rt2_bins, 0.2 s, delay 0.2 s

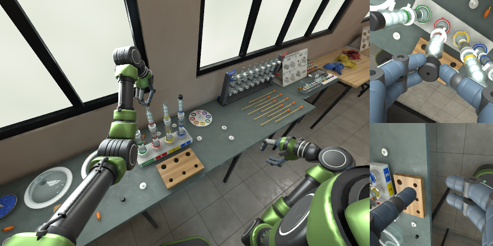R 388 -432 1108, 36 17 -92, -84 -37 -40, 34, tips 0 -26 145, 12 25 147, -12 25 146. L 717 60 1212, -10 9 -99, 71 -69 -13, 13, tips 0 15 144, 12 -14 146, -12 -16 146. Base. Camera 112 -16 1691, 66 -12 -74, -18 -98 0

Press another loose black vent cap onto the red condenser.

0 128 128 128 128 128 128 186 128 128 128 128 128 128 128 128 128 128 128 124 128 129 128 254 128 128 128 128 128 128 128 128 128 128 128 128
